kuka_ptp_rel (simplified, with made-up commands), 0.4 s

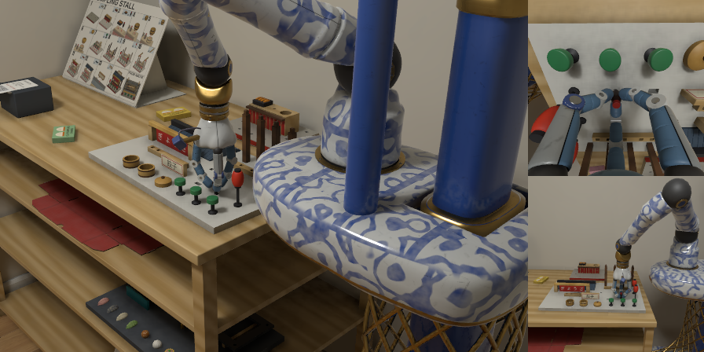R joints -63 57 -57 134 83 45 -25, 374 72 42, 0 0 -100, 85 -53 0, 10, tips 0 -13 146, 12 7 146, -11 6 146. Torso joints 591. Base. Camera -579 870 647, 64 -63 -43, -70 -72 1

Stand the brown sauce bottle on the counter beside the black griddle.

PTP_REL {A1 -5.40, A2 -7.27, A3 -11.83, A4 0.52, A5 -14.20, A6 4.58, A7 6.52}
GRIP(0.0)
